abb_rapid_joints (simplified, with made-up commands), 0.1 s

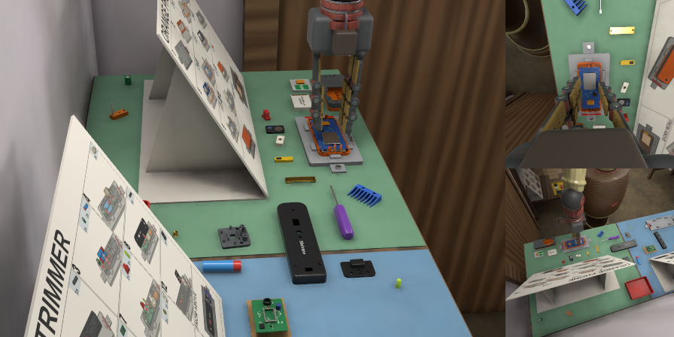R joints 49 21 29 104 1 26 -127, 360 -375 859, 0 1 -100, 98 -22 0, 33. Torso joints 243. Base. Camera 839 571 1418, -29 -80 -53, -94 33 2
MoveAbsJ [48.9,21.4,29.1,103.9,0.5,25.8,-126.8], v10, fine, tool0;
g_MoveTo 32.9;
Set_torso [243.3];
Set_base [0.0,0.0,0.0];

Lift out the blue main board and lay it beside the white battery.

MoveAbsJ [48.9,21.8,29.3,103.7,0.4,25.3,-126.7], v20, fine, tool0;
